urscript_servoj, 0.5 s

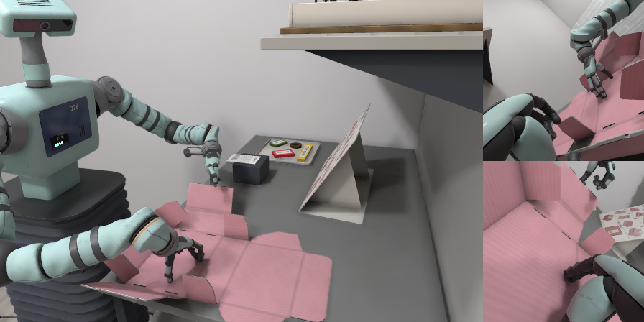R joints 36 37 -23 88 96 -87 -18, 504 -174 13, 2 2 -100, 34 94 2, 81, tips 13 -6 102, 17 90 104, 4 89 105. L joints 33 43 -29 107 88 -53 -9, 494 91 101, 22 -38 -90, -45 78 -44, 27, tips 14 -12 90, 13 -67 91, 5 -36 63. Torso joints 276. Base. Camera 842 -782 578, -26 88 -39, 96 27 -3
servoj([0.6245, 0.6388, -0.3998, 1.5433, 1.6767, -1.5179, -0.3098]) # right
rq_move(0) # right
set_thumb([0.013, -0.006, 0.102]) # right
set_index([0.017, 0.090, 0.104]) # right
set_middle([0.004, 0.089, 0.105]) # right
servoj([0.5825, 0.7461, -0.4982, 1.8613, 1.5323, -0.9261, -0.1492]) # left
rq_move(170) # left
set_thumb([0.014, -0.012, 0.090]) # left
set_index([0.013, -0.067, 0.091]) # left
set_middle([0.005, -0.036, 0.063]) # left
set_torso([0.276])
set_base([0.000, 0.000, 0.0000])

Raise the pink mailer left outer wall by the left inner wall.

servoj([0.6281, 0.6264, -0.4169, 1.5154, 1.6603, -1.5211, -0.3126]) # right
set_thumb([0.017, -0.006, 0.102]) # right
set_middle([0.003, 0.098, 0.105]) # right
servoj([0.6016, 0.8009, -0.4878, 1.8667, 1.5937, -0.9546, -0.1425]) # left
rq_move(167) # left
set_thumb([0.014, -0.011, 0.090]) # left
set_base([0.000, 0.000, 0.0002])
